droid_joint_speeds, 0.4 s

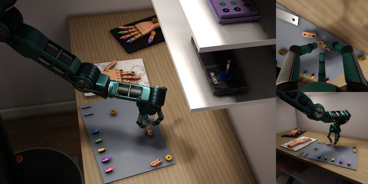R joints 23 49 41 38 -111 66, 568 -137 53, -1 3 -100, 14 -99 -3, 31, tips 0 -24 152, 21 12 153, -20 12 153. Torso joints 657. Base. Camera 336 -1238 1389, 12 69 -72, 99 -16 0

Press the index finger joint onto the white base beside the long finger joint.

[0.00, 0.05, -0.25, -0.04, 0.17, -0.13, 0.79, 0.000, 0.000, 0.000, 0.000, 0.000, 0.000, 0.000, 0.000, 0.000, 0.000, 0.000, 0.000, 0.000]
